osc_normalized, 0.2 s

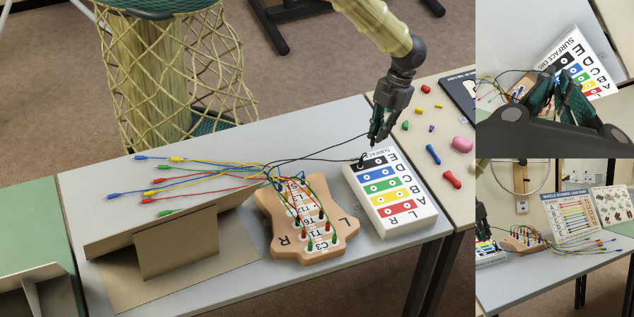R 784 -232 144, -6 -34 -94, 98 -19 0, 11. Camera 1134 -1498 1464, -35 57 -74, 86 50 -2

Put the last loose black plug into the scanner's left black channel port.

[0.098, 0.068, -0.142, -0.005, 0.002, -0.007, 1.00]
